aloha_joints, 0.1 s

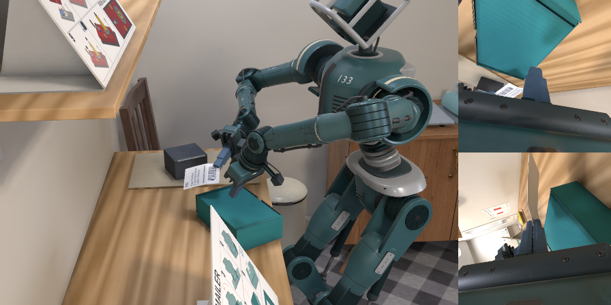R joints 55 56 -82 128 6 -33 -28, 457 -66 929, 68 63 -37, -25 -27 -93, 0. L joints 114 43 -126 113 -83 38 2, 465 109 927, 24 -41 -88, 87 48 1, 0. Torso joints 370. Base. Camera 882 1389 1670, -27 -87 -42, -95 31 -2
[1.982, 0.758, -2.198, 1.974, -1.442, 0.660, 0.040, 0.00, 0.959, 0.979, -1.428, 2.242, 0.097, -0.579, -0.497, 0.00, 0.370, 0.000, 0.000, 0.000]

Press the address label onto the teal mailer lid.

[1.982, 0.758, -2.198, 1.974, -1.442, 0.660, 0.040, 0.00, 1.120, 0.962, -1.595, 2.161, 0.274, -0.259, -0.660, 0.00, 0.370, 0.000, 0.000, 0.000]
